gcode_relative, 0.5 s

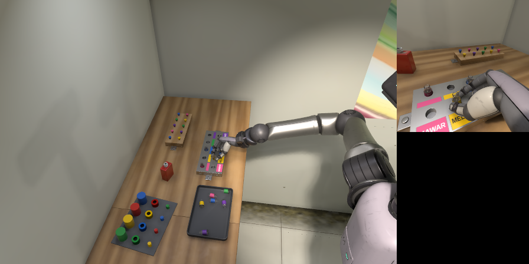R 499 -406 31, 50 50 -71, 71 -71 0, 4, tips 13 28 105, 13 52 106, 5 37 57, -8 35 51. Base. Camera 360 412 889, 18 -73 -66, -98 -18 -6

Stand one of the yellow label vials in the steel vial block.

G91 G1 X-1.1 Y0.0 Z-0.1 A0.0 B0.0 C0.0 S7.2
M100 (thumb) -0.3 -7.9 1.2
M100 (index) -0.7 7.7 1.3
